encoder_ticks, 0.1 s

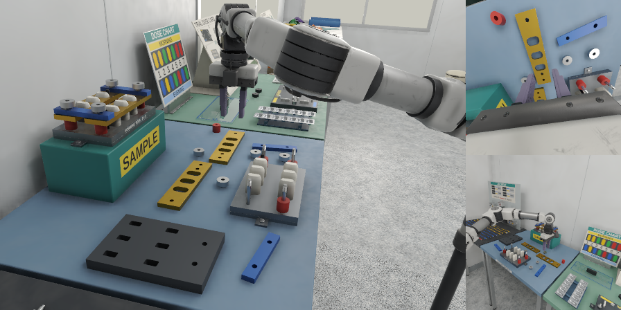R joints -24 106 88 92 74 92 26, 732 -214 111, -1 0 -100, -100 8 1, 35. Torso joints 596. Base. Camera 596 683 429, 13 -89 -44, -99 -16 4
1776,3253,3050,3094,2885,3090,2347,35,596,0,0,2048

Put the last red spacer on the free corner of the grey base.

1885,3244,3075,2966,2899,3097,2369,35,596,0,0,2048
